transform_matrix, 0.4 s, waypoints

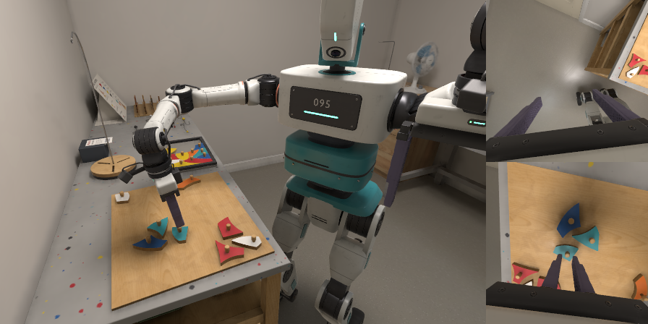R 492 -252 68, -13 6 -99, -42 -91 0, 26. L 409 318 311, 0 0 -100, 0 -100 0, 128. Base. Camera 850 295 573, -69 -57 -46, -63 78 -2
right matrix: 0.897 -0.422 -0.132 0.492 -0.418 -0.906 0.060 -0.252 -0.145 0.002 -0.989 0.068; gripper: 0.026
left matrix: 1.000 0.001 0.001 0.409 0.001 -1.000 0.000 0.318 0.001 0.000 -1.000 0.311; gripper: 0.128
base: 0.000 0.000 0.000

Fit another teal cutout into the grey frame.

right matrix: 0.897 -0.422 -0.131 0.494 -0.418 -0.907 0.060 -0.253 -0.144 0.000 -0.990 0.040
left matrix: 1.000 0.001 0.001 0.409 0.001 -1.000 0.000 0.317 0.001 0.000 -1.000 0.311
